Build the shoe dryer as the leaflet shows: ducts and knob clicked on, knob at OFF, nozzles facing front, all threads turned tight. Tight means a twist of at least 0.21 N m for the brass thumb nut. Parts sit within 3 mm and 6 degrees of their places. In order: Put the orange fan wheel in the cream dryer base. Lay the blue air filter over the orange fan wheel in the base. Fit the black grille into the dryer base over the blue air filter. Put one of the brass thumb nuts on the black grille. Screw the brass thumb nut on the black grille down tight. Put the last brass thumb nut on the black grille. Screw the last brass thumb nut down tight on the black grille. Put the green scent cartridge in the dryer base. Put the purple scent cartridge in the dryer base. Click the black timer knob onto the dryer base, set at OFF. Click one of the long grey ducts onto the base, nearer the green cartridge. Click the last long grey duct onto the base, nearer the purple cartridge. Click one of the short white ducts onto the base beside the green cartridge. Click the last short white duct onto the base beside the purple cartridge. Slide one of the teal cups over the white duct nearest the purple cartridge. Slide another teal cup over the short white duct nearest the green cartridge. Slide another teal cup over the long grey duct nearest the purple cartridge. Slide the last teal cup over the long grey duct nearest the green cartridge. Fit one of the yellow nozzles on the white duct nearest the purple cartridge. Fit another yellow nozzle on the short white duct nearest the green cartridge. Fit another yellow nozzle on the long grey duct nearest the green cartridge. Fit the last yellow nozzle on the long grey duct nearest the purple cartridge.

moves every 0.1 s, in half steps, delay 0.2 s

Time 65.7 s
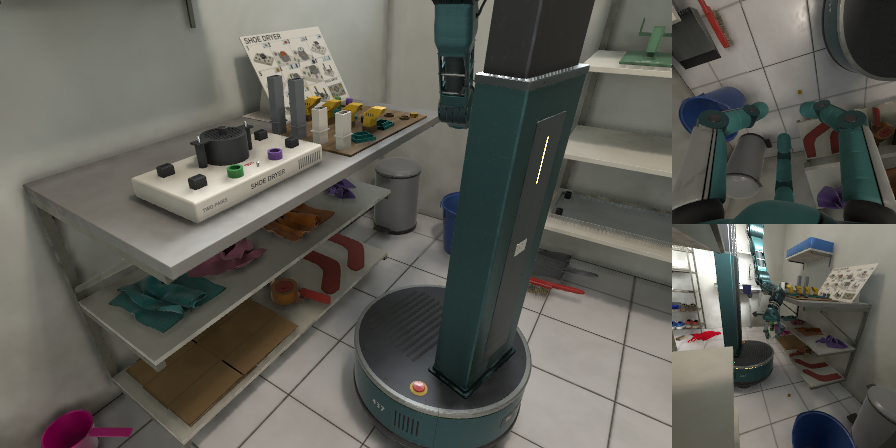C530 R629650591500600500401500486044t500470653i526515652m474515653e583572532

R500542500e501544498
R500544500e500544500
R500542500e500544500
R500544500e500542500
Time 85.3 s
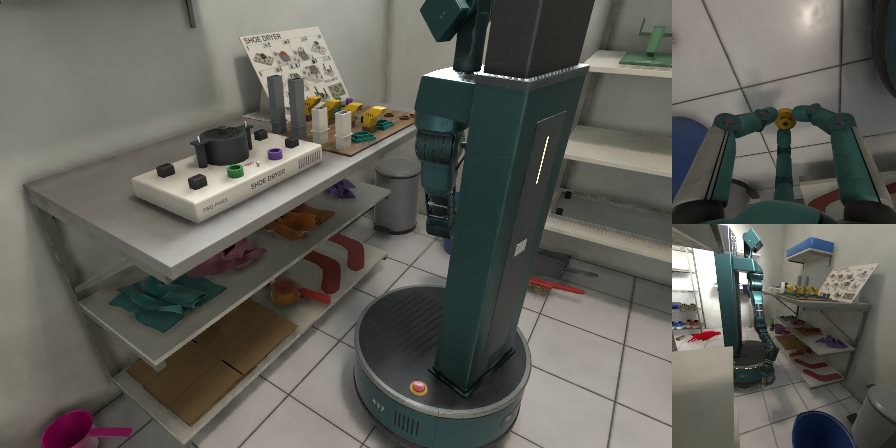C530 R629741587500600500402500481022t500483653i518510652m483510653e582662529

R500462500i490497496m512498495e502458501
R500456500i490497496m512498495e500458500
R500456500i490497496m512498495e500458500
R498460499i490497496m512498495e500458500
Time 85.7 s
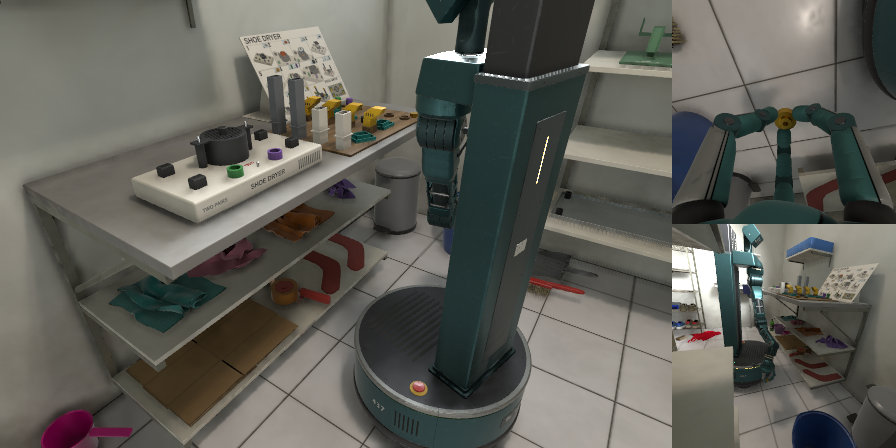C530 R629731587500600500402500481022t500483653i518510652m483510653e582653529

R500460500i490497496m512498495e500458500
R500456500i490497496m512498495e500458500
R500454500i490497496m512498496e500458500
R500456500i490497496m512498496e500458500
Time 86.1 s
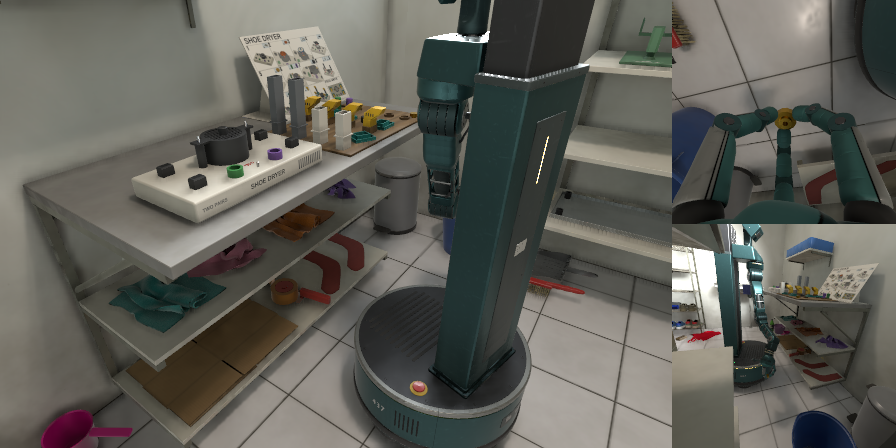C530 R629722587500600500402500481022t500483653i518510652m483510653e582644529

R500458500i490497496m512498495e500458500
R500460500i490497496m512498495e502458501
R500458500i490497496m512498495e500458500
R500458500i490497496m512498495e500458500
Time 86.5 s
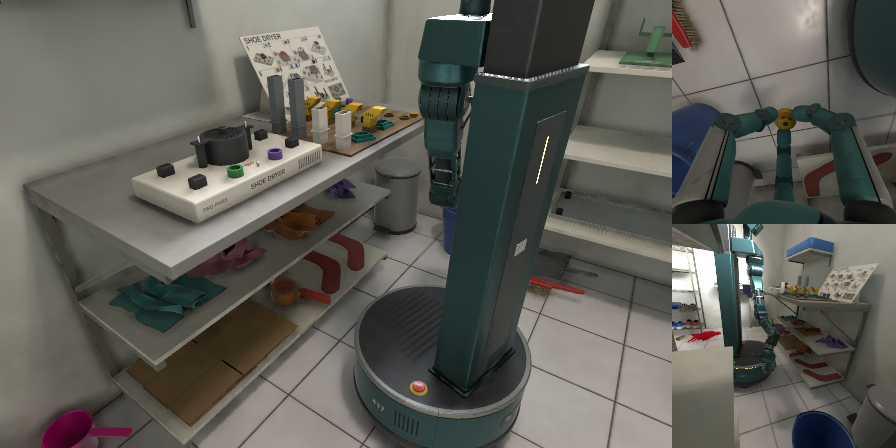C530 R629713587500600500402500481022t500483653i518510652m483510653e582635529

R500458500i490497496m512498495e500458500
R501458498i490497496m512498495e500458500
R500456500i490497496m512498495e500458500
R500458500i490497496m512498495e502458501
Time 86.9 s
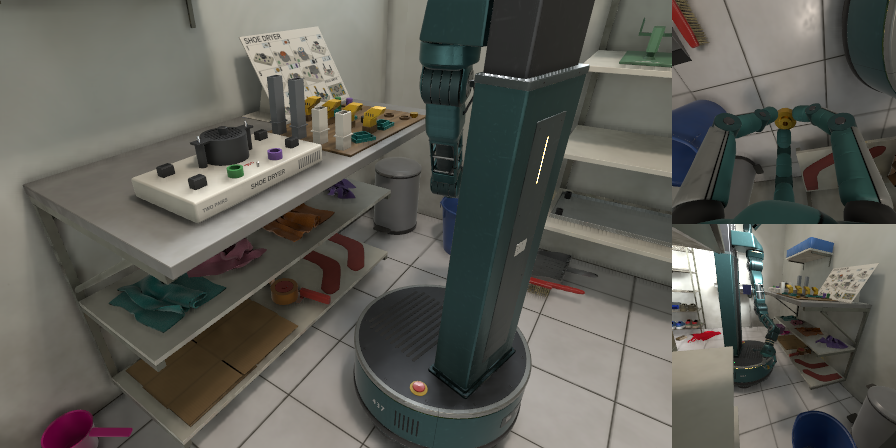C530 R629704587500600500402500481022t500483653i518510652m483510653e582626529

R500462500i490497496m512498495e502458501
R500466500i490497496m512498495e502456504
R500470500i490497496m512498496e504456505
R500476500i490497496m512498496e502468504
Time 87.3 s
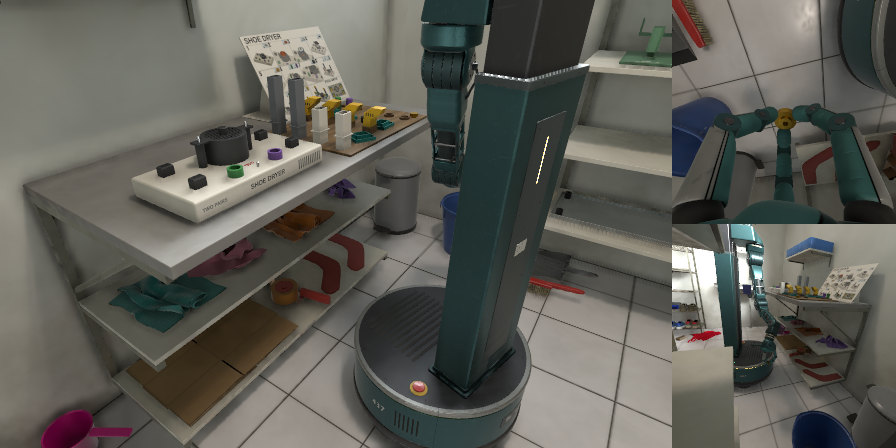C530 R629695587500600500402500481022t500483653i518510652m483510653e582617529

R500484500i490497496m512498495e502482501
R500490500i490497496m512498495e500494500
Ri490497496m512498495
Ri490497496m512498495
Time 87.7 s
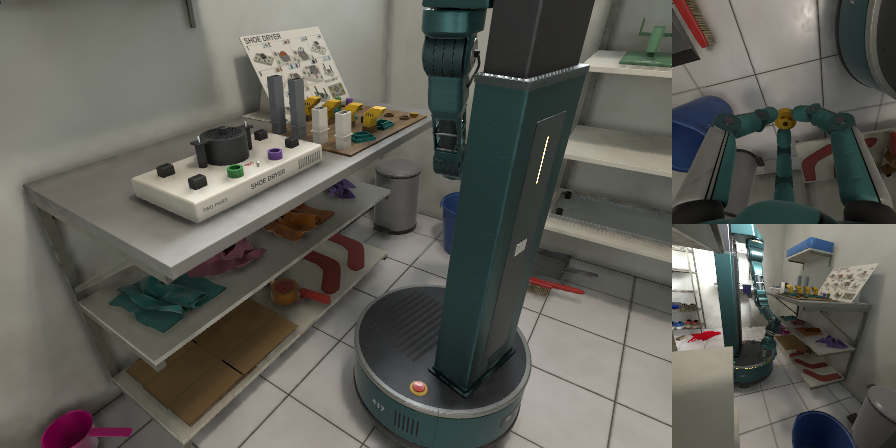C530 R629691587500600500402500481022t500483653i518510652m483510653e582610529

Ri490497496m512498495
Ri490497496m512498495
Ri490497496m512498495
R500498500i490497496m512498495
R500492500i490497496m512498495e500494500
R500484500i490497496m512498496e500484500
R500476500i490497496m512498496e502476501
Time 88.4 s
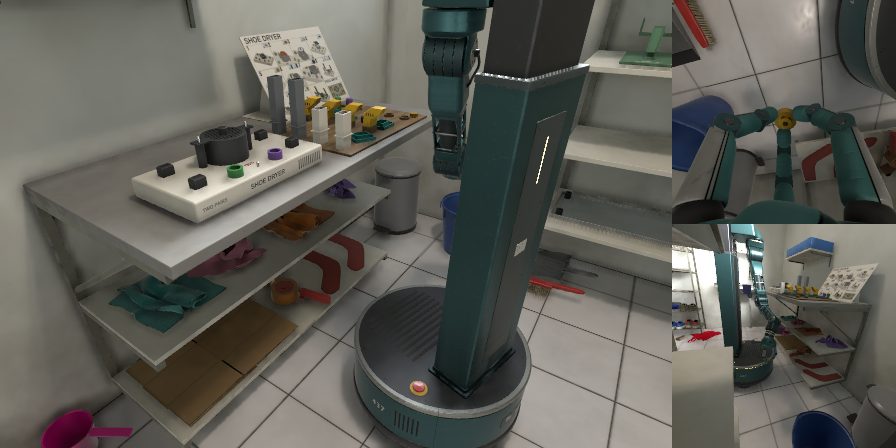C530 R629691587500600500402500481022t500483653i518510652m483510653e582609529

R500470500i490497496m512498495e502468501
R500462500i490497496m512498495e500462500
R500454500i490497496m512498495e498460499
R498448499i490497496m512498495e498460496
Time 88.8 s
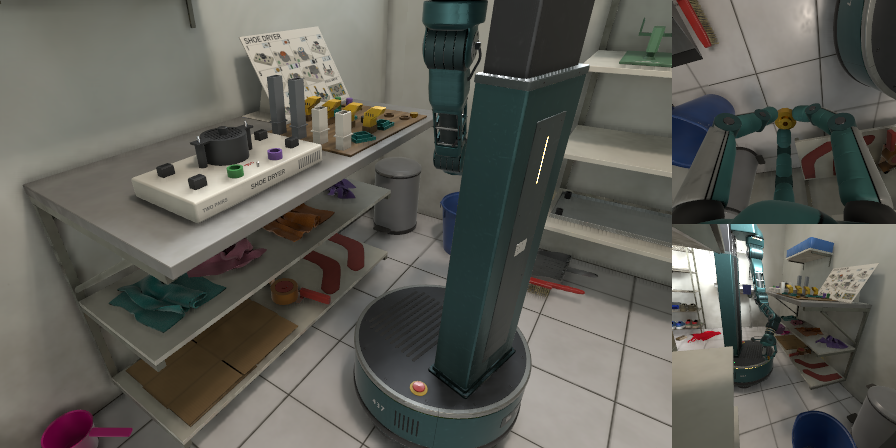C530 R629686587500600500402500481022t500483653i518510652m483510653e582605529

R498448499i490497496m512498495e498458496
R500452500i490497496m512498495e500456500
R500456500i490497496m512498495e502456501
R500454500i490497496m512498495e500458500
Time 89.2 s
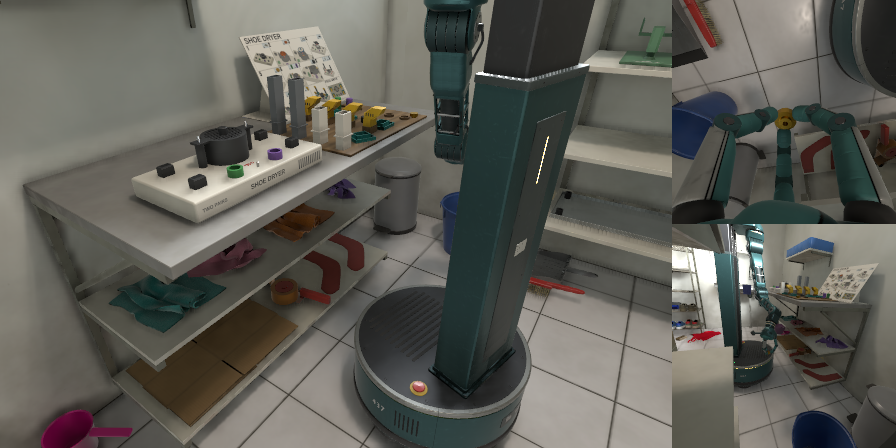C530 R629675587500600500402500481022t500483653i518510652m483510653e582596529

R500458500i490497496m512498495e502458501
R500458500i490497496m512498495e502458501
R500456500i490497496m512498496e502458501
R500458500i490497496m512498496e502458501
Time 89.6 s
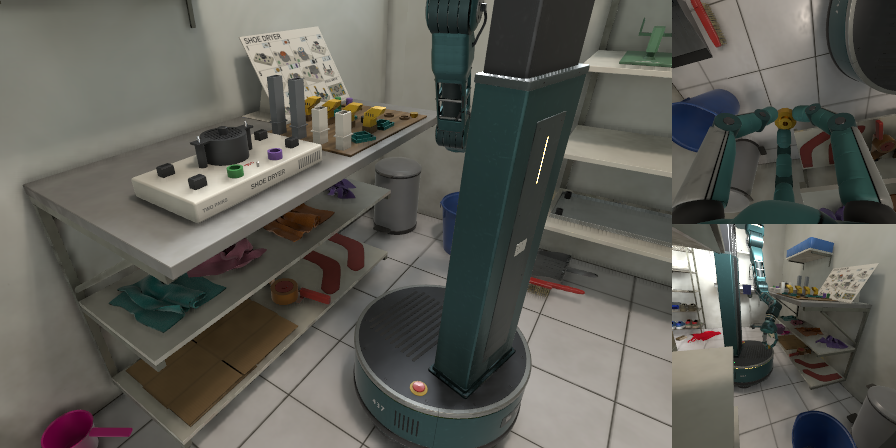C530 R629666587500600500402500481022t500483653i518510652m483510653e582587529

R500458500i490497496m512498495e500458500
R500456500i490497496m512498495e500458500
R500458500i490497496m512498495e502456501
R500458500i490497496m512498495e502456501
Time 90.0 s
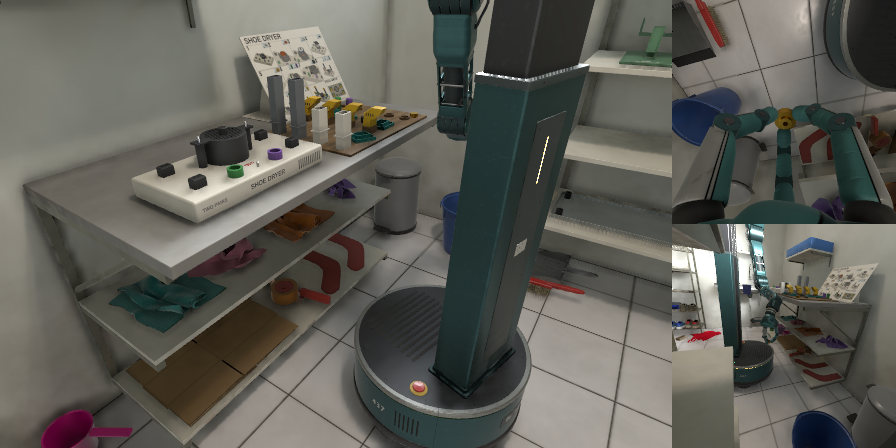C530 R629657587500600500402500481022t500483653i518510652m483510653e582578529

R500458500i490497496m512498495e502458501
R500456500i490497496m512498495e500458500
R500458500i490497496m512498495e500458500
R500456500i490497496m512498495e500458500
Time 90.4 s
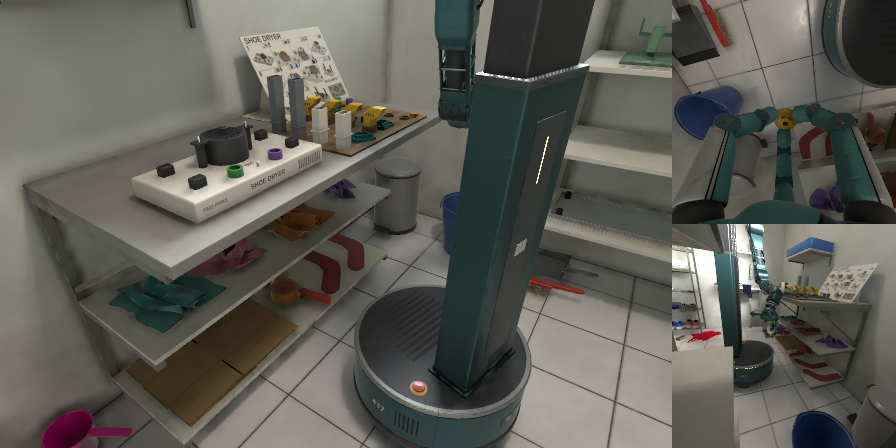C530 R629648587500600500402500481022t500483653i518510652m483510653e582568529

R500456500i490497496m512498495e500458500
R500460500i490497496m512498495e500458500
R501460498i490497496m512498496e500458500
R500456500i490497496m512498496e500458500
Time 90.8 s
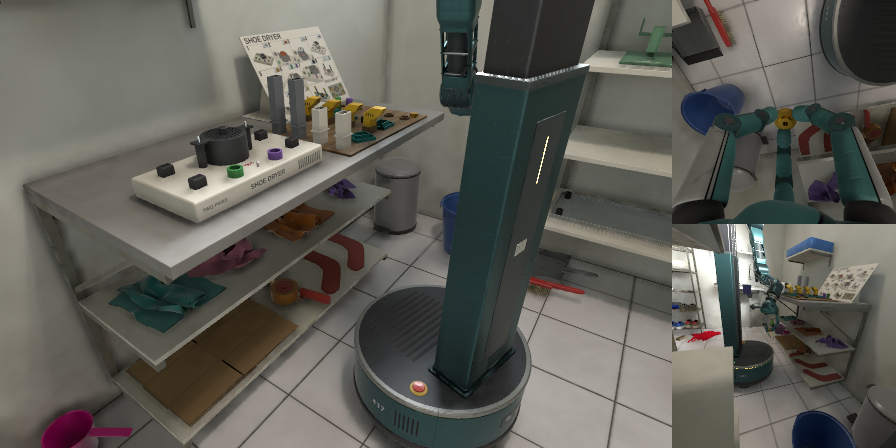C530 R629638587500600500402500481022t500483653i518510652m483510653e582559529

R500456500i490497496m512498495e500458500
R498458499i490497496m512498495e500458500
R500460500i490497496m512498495e502456501
R500456500i490497496m512498495e500458500
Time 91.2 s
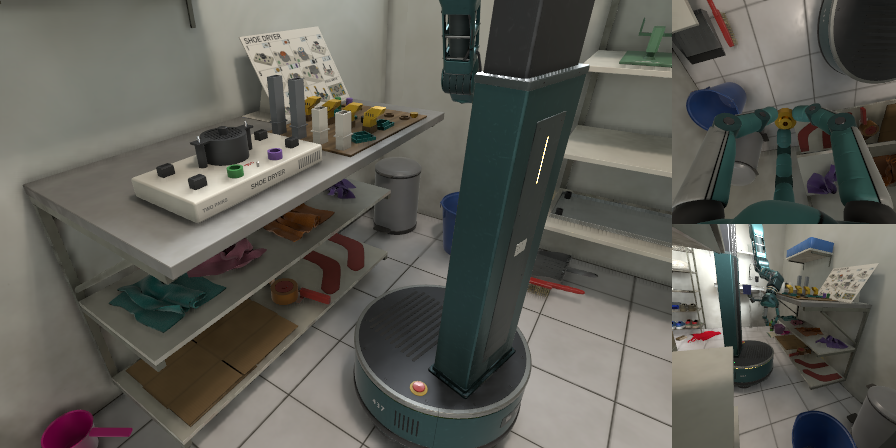C530 R629630587500600500402500481022t500483653i518510652m483510653e582550529

R500456500i490497496m512498495e500458500
R498460499i490497496m512498495e500458500
R500464500i490497496m512498495e502456504
R500468500i490497496m512498495e503454506
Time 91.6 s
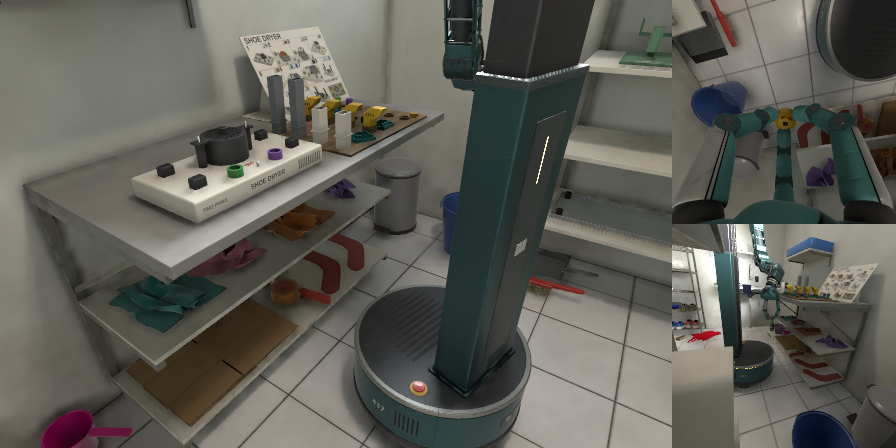C530 R629620587500600500402500481022t500483653i518510652m483510653e582541529

R500476500i490497496m512498495e502466504
R500486500i490497496m512498496e502484501
Ri490497496m512498496
Ri490497496m512498495
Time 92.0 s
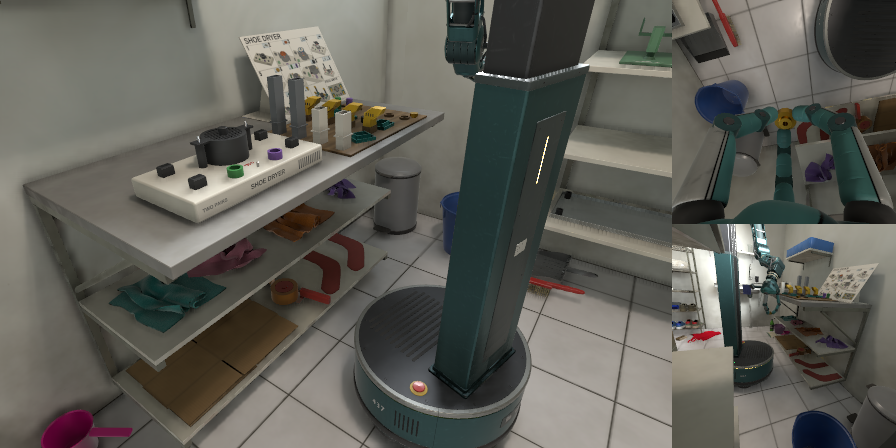C530 R629614587500600500402500481022t500483653i518510652m483510653e582532529

Ri490497496m512498495
Ri490497496m512498495
Ri490497496m512498495
R500494500i490497496m512498495
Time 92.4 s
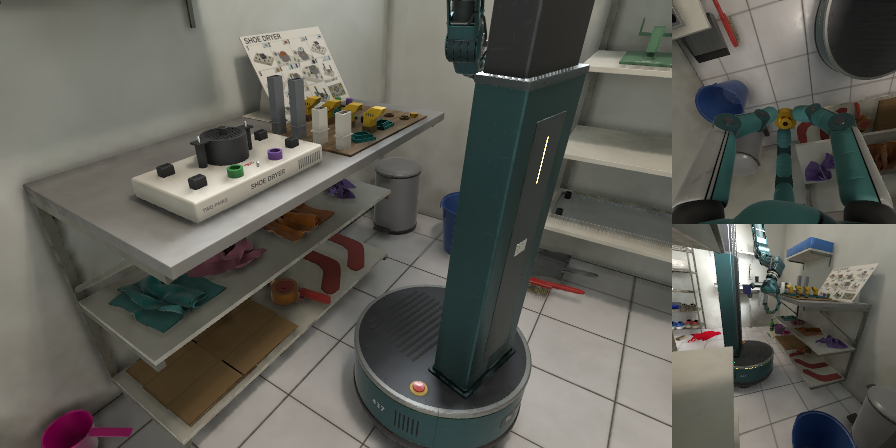C530 R629613587500600500402500481022t500483653i518510652m483510653e582532529

R500472500i490497496m512498495
R498444499i490497496m512498495
R498418499i490497496m512498495
R497402501i490496496m513497495
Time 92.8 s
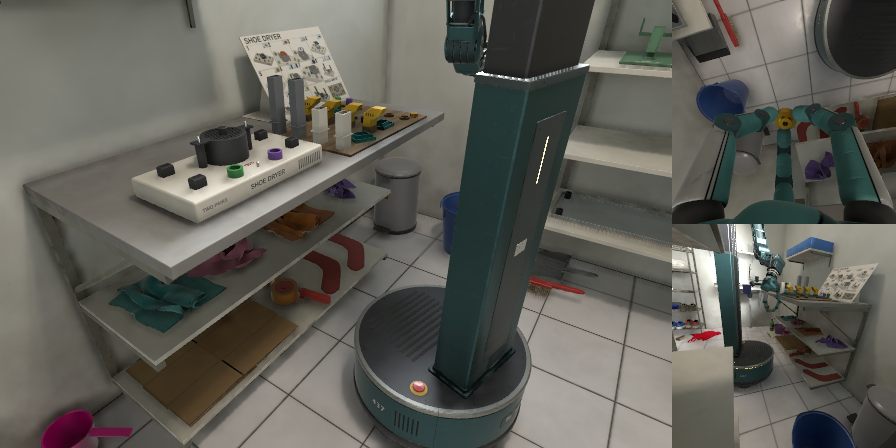C530 R629609587500600500402500481022t500483653i518510652m483510653e582532528

R486396504499498502500t501509496i488496495m514497494
R470398508499496502500t501509496i487495494m515497494
R445416514499494502500t500507497m512493494
R422436519497492501500
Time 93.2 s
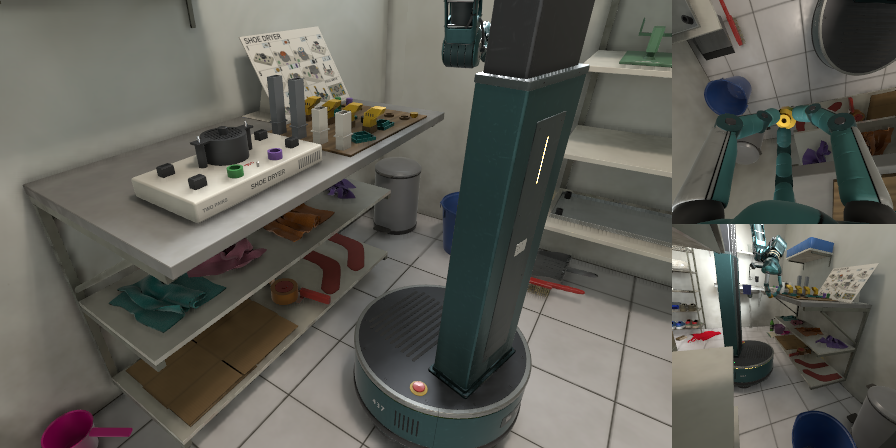C530 R627589588500600501402500480018t500486651i518510652m485509652e580534525

R405462523497490501500
R396482527500490500500
R393496528500490500500
R393500528499490502500
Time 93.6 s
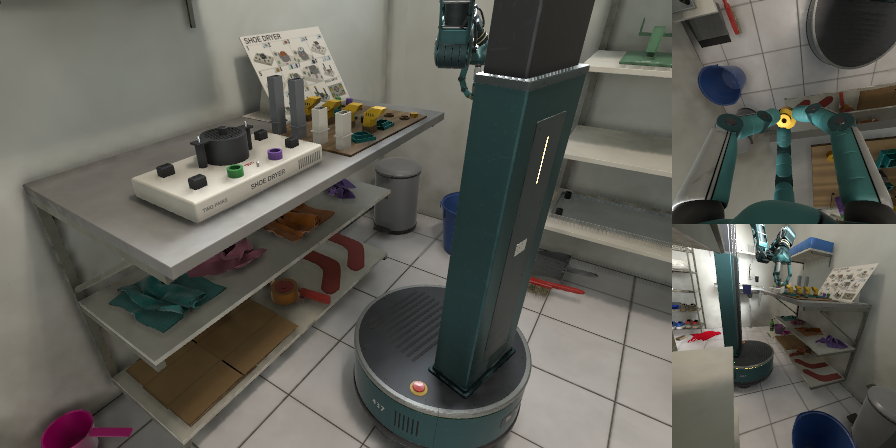C530 R610577592500600500403500474018t500486651i518510652m485509652e575535526

R394502526499488502500
R394502526499488502500
R394502526501488503500
R394502526501490503500
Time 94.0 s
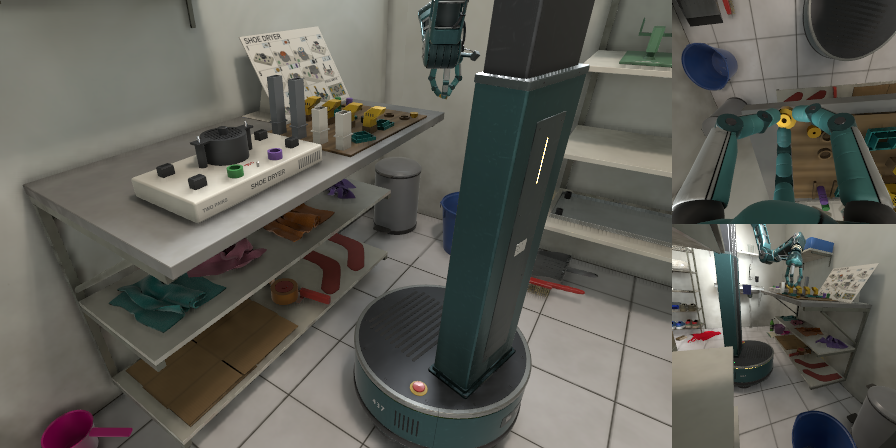C530 R587577597501600500406501466018t500486651i518510652m485509652e567535527

R394502526500490500500
R393502528500488500500
R394502526499488502500
R394502526501490503500
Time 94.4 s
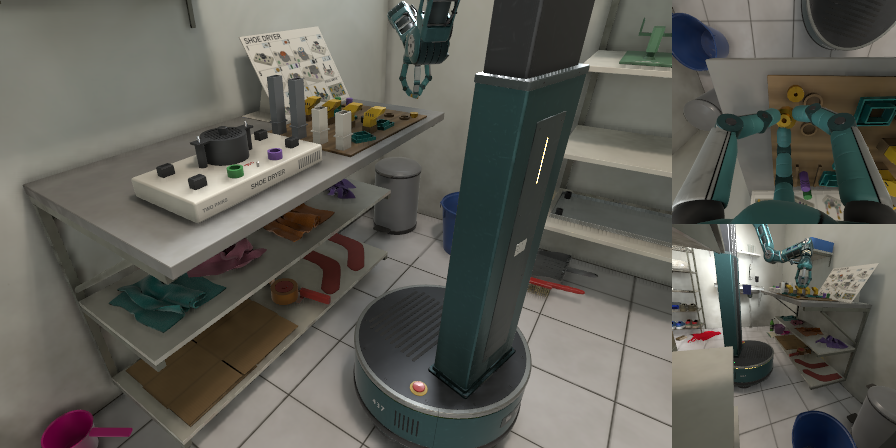C530 R564578603501600500409501459018t500486651i518510652m485509652e560533531

R397504525501490503500
R402510524500490500500
R423530520500492500500i487493493m513494494
R448550514501494503500i487493493m513494494
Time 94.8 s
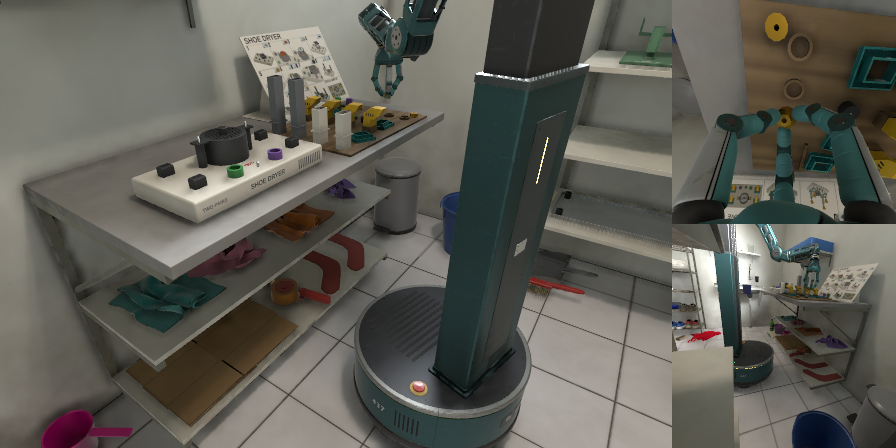C530 R542579609500600500412500452018t500486651i518510652m485509652e550528538

R474554505m513494494
R492548502i488493494m513494494
R500536500m513494494
R503526499m513494494
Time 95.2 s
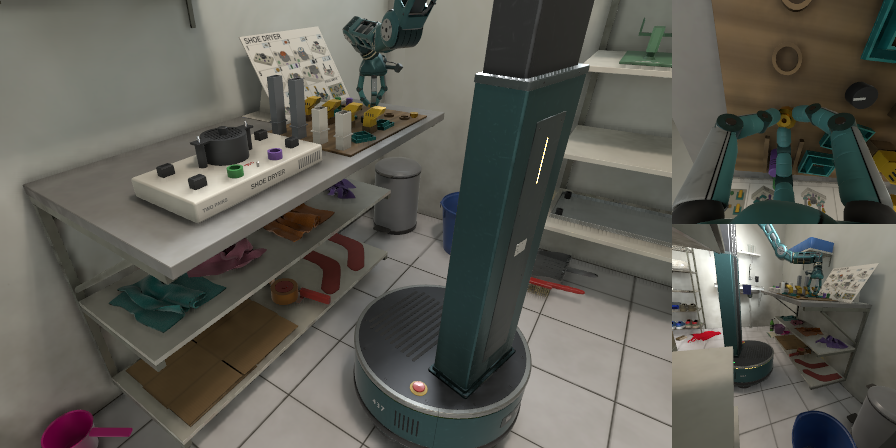C530 R532589611500600500414500449018t500486651i518510652m485509652e544524542

R500512500m513494494
R501508498i488494494m513494493
Rt500505498i488494494m513494493
R503508499498500499500i488494494m513495493
